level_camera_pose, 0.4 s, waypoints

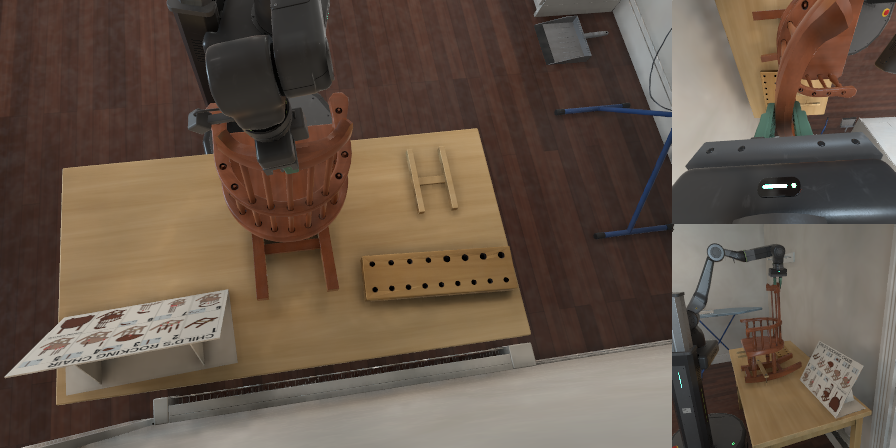R -24 684 330, 20 98 3, -17 0 99, 23. Base. Camera 1303, 7 95 31, 100 -7 0
R494671333520598503483500599023 B500500500

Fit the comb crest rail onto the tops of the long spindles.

R494673333520598503483500599000
